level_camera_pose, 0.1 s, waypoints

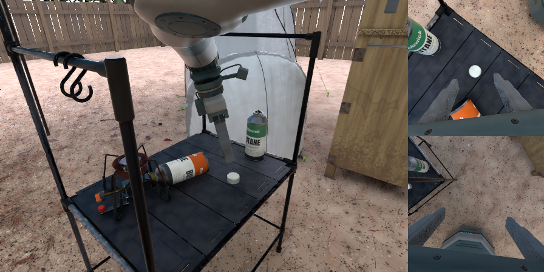R 501 -18 625, 0 100 0, 100 0 6, 128. L 56 322 569, 25 97 2, 8 0 -100, 75. Camera 429, -1 44 90, 100 2 0
R625495406500600500600500506128 L514580392525597502508500400075

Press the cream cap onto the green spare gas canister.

hold
